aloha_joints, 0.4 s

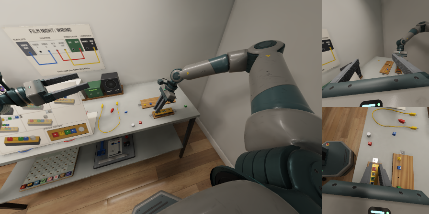R joints 109 54 -126 108 -63 43 -44, 587 -230 47, 8 49 -87, 99 -16 0, 23. L joints 49 37 -26 104 -78 51 -30, 681 100 297, 35 -93 -7, -93 -36 3, 128. Torso joints 618. Camera 130 -37 547, 65 -32 -69, -44 -90 0
[0.847, 0.651, -0.447, 1.822, -1.354, 0.894, -0.523, 1.00, 1.895, 0.944, -2.196, 1.879, -1.106, 0.756, -0.774, 0.18, 0.618]

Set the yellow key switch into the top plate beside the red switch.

[0.847, 0.651, -0.446, 1.824, -1.355, 0.893, -0.523, 1.00, 1.831, 0.796, -2.096, 1.639, -0.996, 0.834, -0.850, 0.18, 0.618]
